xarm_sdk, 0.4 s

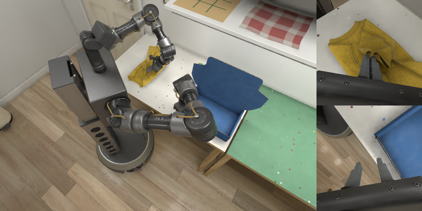R 401 -270 137, 0 0 -100, 98 17 0, 37. L 362 190 53, -59 32 -74, 47 88 0, 3. Base. Camera 84 -675 1060, 19 47 -86, 92 -39 -1
right.set_servo_cartesian([400.6, -269.9, 136.6, -179.9, -0.1, 100.0])
right.set_gripper_position(288)
left.set_servo_cartesian([362.0, 189.5, 53.2, 180.0, -42.2, 151.8])
left.set_gripper_position(23)
base.move(0.0, 0.0, 0.0)

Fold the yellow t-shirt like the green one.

right.set_servo_cartesian([400.7, -270.2, 136.4, -179.9, -0.1, 100.0])
left.set_servo_cartesian([370.0, 176.4, 49.8, 179.8, -46.0, 151.9])
left.set_gripper_position(139)
